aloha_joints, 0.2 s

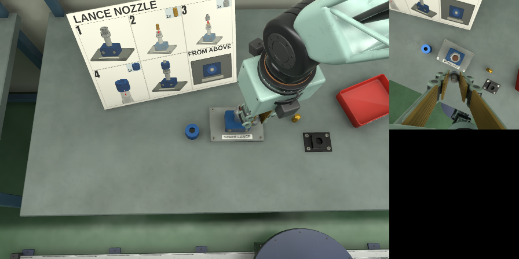R joints -33 26 127 0 26 -164, 518 320 199, 1 1 -100, 30 -96 -1, 28. Torso joints 161. Camera 276 473 894, 30 -1 -96, -3 -100 0
[-0.580, 0.450, 2.216, 0.002, 0.460, -2.863, 0.16, 0.161]

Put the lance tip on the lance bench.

[-0.597, 0.467, 2.311, 0.000, 0.365, -2.844, 0.13, 0.161]
